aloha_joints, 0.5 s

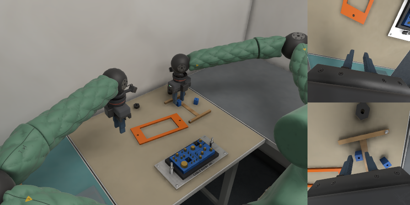R joints 109 44 -110 105 -79 80 -123, 773 -200 836, 0 0 -100, 1 -100 0, 37. L joints 122 49 -110 117 110 -85 -26, 666 195 953, 0 0 -100, -100 0 0, 29. Torso joints 458. Camera -22 534 1653, 64 -47 -61, -60 -80 -1
[2.124, 0.849, -1.920, 2.040, 1.915, -1.483, -0.459, 0.26, 1.903, 0.770, -1.925, 1.825, -1.379, 1.394, -2.153, 0.33, 0.458]

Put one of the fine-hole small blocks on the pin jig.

[2.124, 0.849, -1.920, 2.040, 1.915, -1.483, -0.459, 0.26, 1.904, 0.769, -1.923, 1.824, -1.376, 1.397, -2.153, 0.00, 0.458]
